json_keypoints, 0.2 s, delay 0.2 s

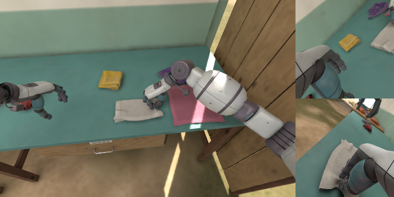R 622 -82 829, 1 2 -100, 1 100 2, 2, tips 21 43 154, 30 64 155, 5 65 154. L 576 346 944, 0 0 -100, -92 39 0, 71, tips 21 -13 153, 30 -104 155, 6 -104 155. Base. Head -6 52. Camera 183 -8 1451, 62 -6 -78, -10 -99 0
{"right": {"points": [621.9, -84.5, 949.0, 622.4, -92.7, 828.8, 622.6, -71.2, 829.3], "thumb": [20.8, 42.6, 154.2], "index": [30.1, 64.4, 155.2], "middle": [5.4, 64.8, 154.4]}, "left": {"points": [576.5, 346.5, 1064.3, 534.4, 363.8, 944.4, 617.9, 328.7, 944.2], "thumb": [21.2, -12.7, 153.2], "index": [29.6, -103.7, 154.6], "middle": [5.8, -103.7, 154.5]}, "base": [0.0, 0.0, 0.000], "head": [-0.101, 0.901]}

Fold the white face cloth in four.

{"right": {"points": [621.6, -71.5, 981.4, 622.0, -78.9, 861.2, 622.2, -58.9, 861.7], "thumb": [23.7, 66.2, 146.4], "index": [29.0, 49.6, 149.2], "middle": [6.1, 58.2, 151.0]}, "left": {"points": [576.8, 346.5, 1064.4, 534.5, 363.9, 944.5, 618.3, 328.7, 944.3], "thumb": [21.6, -12.5, 152.9], "index": [29.6, -103.5, 154.6], "middle": [5.9, -104.4, 154.5]}, "base": [-0.1, 0.0, 0.000], "head": [-0.100, 0.900]}
